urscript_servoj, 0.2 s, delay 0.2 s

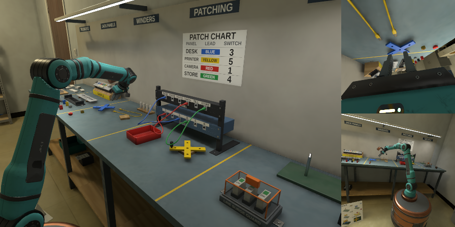R joints 18 21 82 43 73 -91, 895 -122 925, 32 58 -75, -87 48 0, 29. Base. Camera -508 -619 1284, 95 7 -31, 7 -100 0
servoj([0.3171, 0.3668, 1.4334, 0.7438, 1.2720, -1.5871])
rq_move(188)
set_base([0.000, 0.000, 0.0000])

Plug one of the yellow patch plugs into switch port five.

servoj([0.3211, 0.3944, 1.5181, 0.8294, 1.2075, -1.6984])
rq_move(206)
